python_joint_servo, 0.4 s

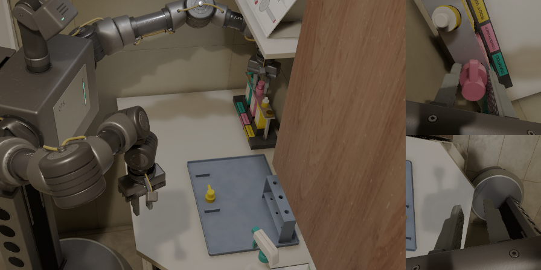R joints 127 32 -109 132 -70 24 52, 401 -204 275, 0 0 -100, -68 -73 0, 28. L joints 107 36 -139 47 -70 36 -1, 619 539 175, 0 0 -100, -98 22 0, 33. Torso joints 775. Base. Camera 686 -1036 1327, -13 73 -67, 97 22 6
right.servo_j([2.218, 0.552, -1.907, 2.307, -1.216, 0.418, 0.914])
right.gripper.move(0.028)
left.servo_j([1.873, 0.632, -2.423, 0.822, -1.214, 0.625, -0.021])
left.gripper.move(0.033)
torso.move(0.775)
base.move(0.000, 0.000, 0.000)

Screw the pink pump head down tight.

left.servo_j([1.866, 0.632, -2.411, 0.812, -1.224, 0.622, -0.333])
left.gripper.move(0.073)
